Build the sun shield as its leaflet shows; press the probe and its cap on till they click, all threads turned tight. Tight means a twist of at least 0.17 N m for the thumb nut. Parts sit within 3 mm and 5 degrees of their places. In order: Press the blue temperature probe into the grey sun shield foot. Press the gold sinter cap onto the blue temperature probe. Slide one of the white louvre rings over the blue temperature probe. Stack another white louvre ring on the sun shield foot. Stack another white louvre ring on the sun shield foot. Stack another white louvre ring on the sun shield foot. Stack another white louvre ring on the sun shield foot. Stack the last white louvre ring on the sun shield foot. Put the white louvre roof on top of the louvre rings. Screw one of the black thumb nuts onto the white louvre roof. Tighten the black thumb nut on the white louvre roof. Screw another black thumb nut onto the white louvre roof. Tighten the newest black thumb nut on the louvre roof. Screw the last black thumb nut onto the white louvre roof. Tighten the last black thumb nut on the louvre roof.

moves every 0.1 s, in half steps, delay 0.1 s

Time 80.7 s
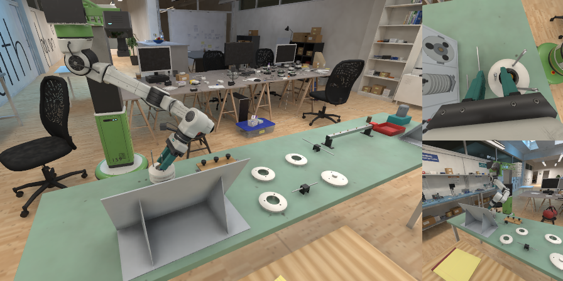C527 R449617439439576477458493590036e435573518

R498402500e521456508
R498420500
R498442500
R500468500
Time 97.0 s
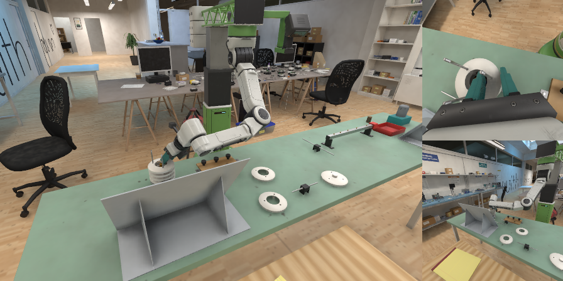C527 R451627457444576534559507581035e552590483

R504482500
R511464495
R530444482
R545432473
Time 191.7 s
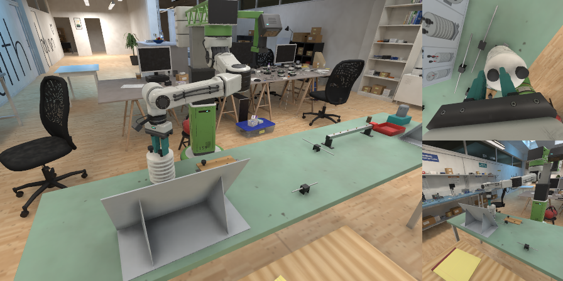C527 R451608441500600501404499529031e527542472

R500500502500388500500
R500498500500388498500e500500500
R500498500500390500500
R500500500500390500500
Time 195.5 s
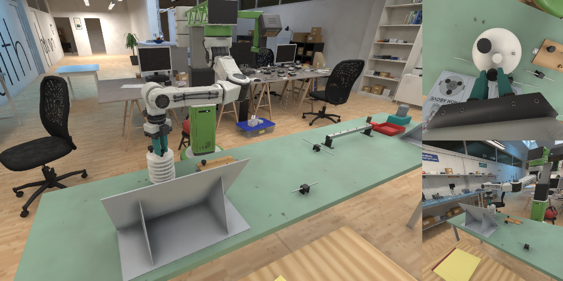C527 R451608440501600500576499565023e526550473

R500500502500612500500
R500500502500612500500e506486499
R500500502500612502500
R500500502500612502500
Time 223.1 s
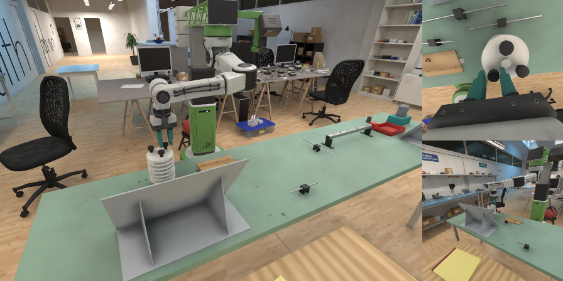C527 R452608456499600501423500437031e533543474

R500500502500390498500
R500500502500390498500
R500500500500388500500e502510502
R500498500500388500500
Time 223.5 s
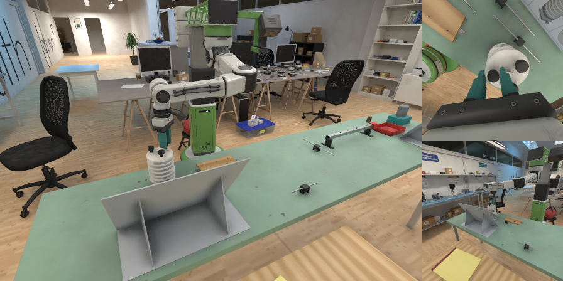C527 R452608456499600500495500400031e533545474

R500498500500388500500e502508502
R500500500500390500500
R500500500500390500500e500510502
R500500500500388500500
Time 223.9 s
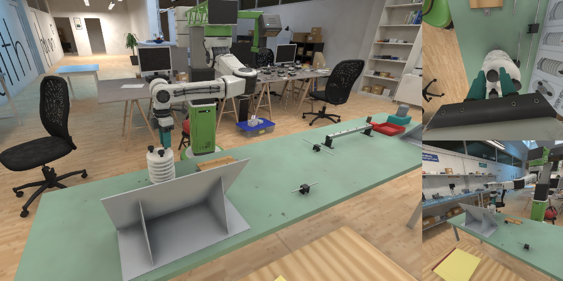C527 R452608456499600499571500429031e533547474

R500498500500388500500e500512502
R500500500500388500500
R500500500500388500500e498514502
R500500500500390500500
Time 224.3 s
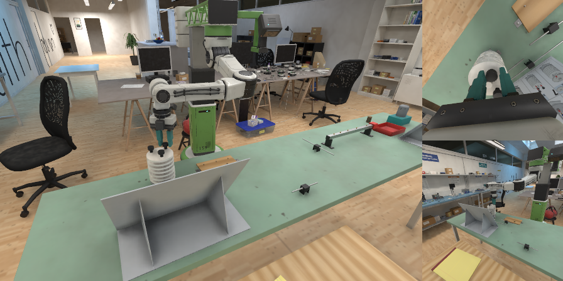C527 R452608456500600499600500506031e533550475

R500498500500390500500e498512502
R500498500500388500500
R500500502500388500500e496516502
R500500502500388500500
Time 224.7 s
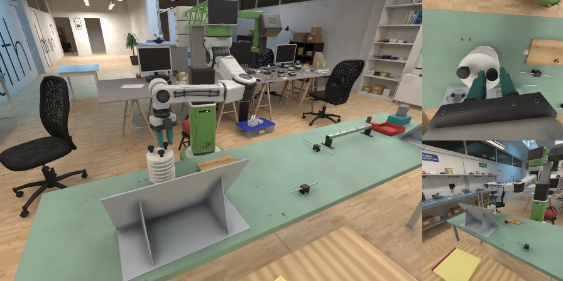C527 R452608456501600500563500578031e532553476

R500498500500390500500e498518504
R500500500500396500469
R500500500500434500500
hold
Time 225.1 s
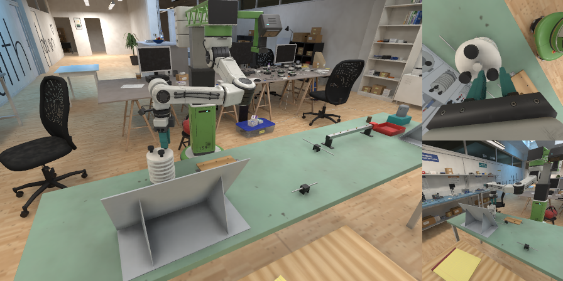C527 R453608456501600500491500600031e532557476

hold
hold
hold
hold
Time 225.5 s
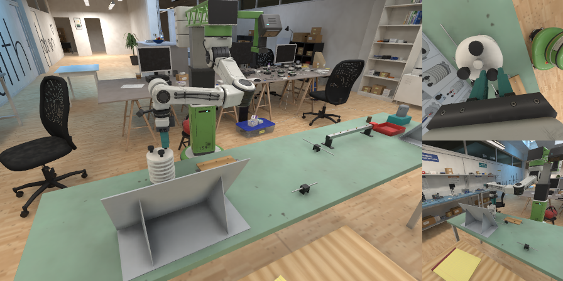C527 R452608456501600500487500599024e532558477

hold
R500500500500546500500e500486496
R500500500500592500500
R500500500500610500500e504478496
R500500500500612500500
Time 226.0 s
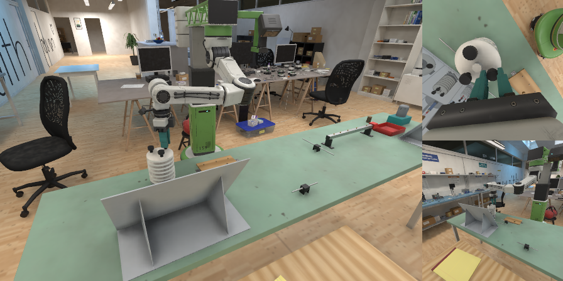C527 R452608456501600500530500595023e532554476

R500500502500612500500e504480496
R500500502500610502500
R500500502500610502500e506482497
R500498504500612500500
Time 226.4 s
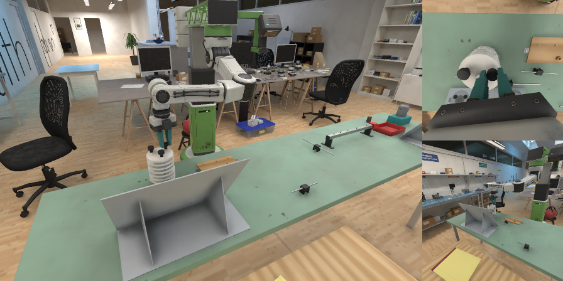C527 R452608455500600500591500542024e532550475

R500498504500612500500
R502498504500612500500e506486499
R502498504500612500500
R502498504500612500500e502484498
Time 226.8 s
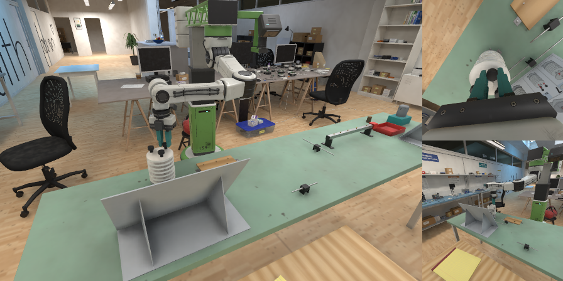C527 R452608455500600499592500460024e533547474

R504498504500612500500
R504498504500612500500e506486499
R504498504500612500500
R506498503500610498500
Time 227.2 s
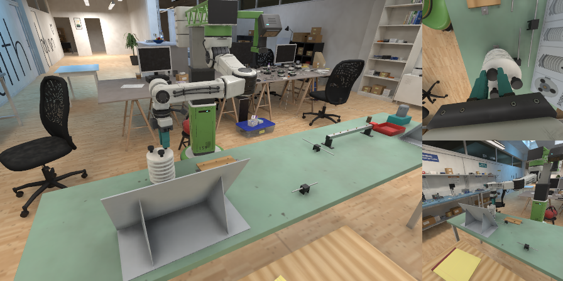C527 R452608456498600500531500405024e533545474

R506498501500610498500e500486498
R506498501500612498500
R506498499500612498500e500486498
R506498499500610498500
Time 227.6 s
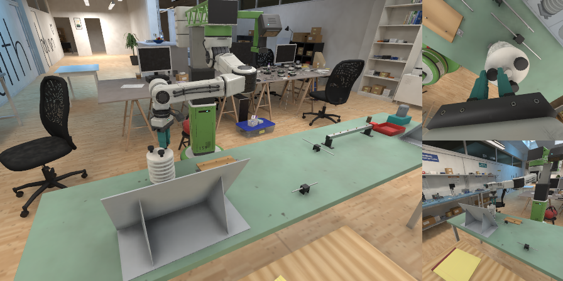C527 R452608456499600501450500413023e533543474

R506498499498610498500e498488498
R506498497498612500500
R506498497498612500500e504486500
R506498497498610500500
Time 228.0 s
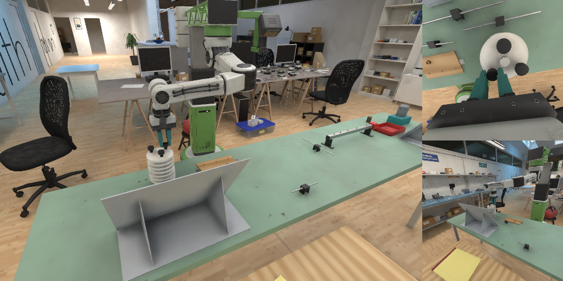C527 R452608456500600501402500479024e532541473

R504498498498610500500
R504498498498612500500e502492500
R502498498498612500500
R502498498500604500510e502490500
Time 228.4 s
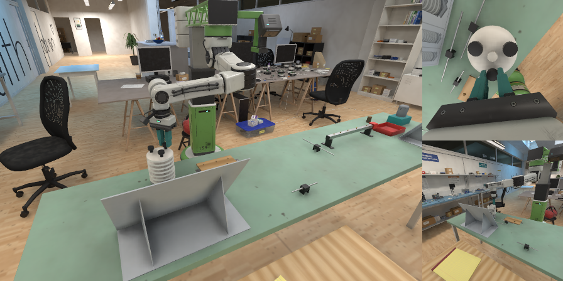C527 R452608456501600501419500558023e532540473

R502498498500564502508
R502498498498522502500
R502498498498504500500
R500498500500500500500
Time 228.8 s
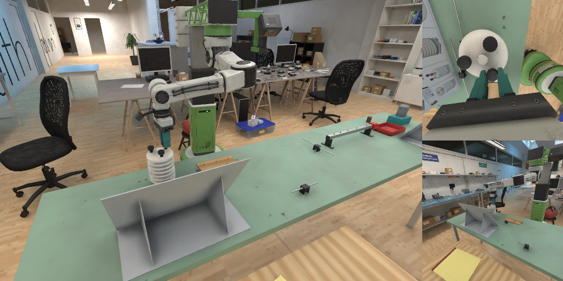C527 R453608456501600500447500585033e532539473

hold
R498500502500492500500
R500500502500454500500
R500498500500412500500e500502500
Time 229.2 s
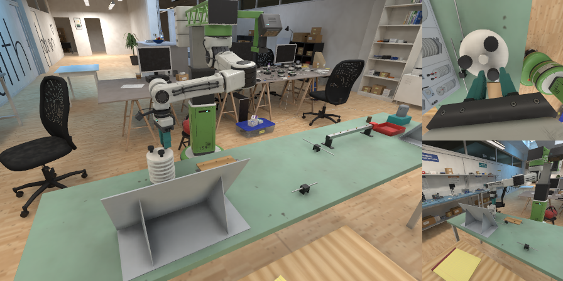C527 R452608456501600500442500581031e532539473

R500498500500392500500
R498498500500388500500
R500500500500388500500e504506502
R500500500500388500500
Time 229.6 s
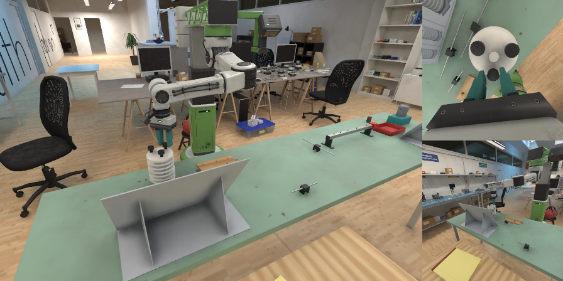C527 R452608456500600501401500515031e532541473

R500500502500390500500e504504502
R500500502500390500500
R500498500500388500500
R498500500500388500500e498506500
